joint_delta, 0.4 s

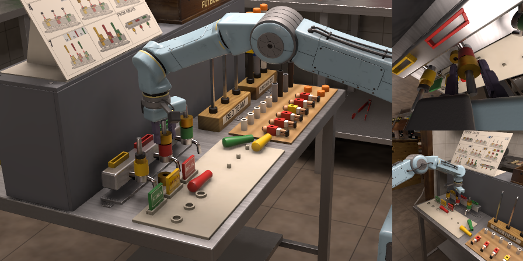R joints -5 67 -11 48 -11 79 -5, 758 12 107, 0 0 -100, -37 -93 0, 36. Torso joints 576. Base. Camera 8 1260 741, 42 -82 -39, -89 -44 -4

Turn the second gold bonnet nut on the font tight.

R497501494498504500529490 B500500500
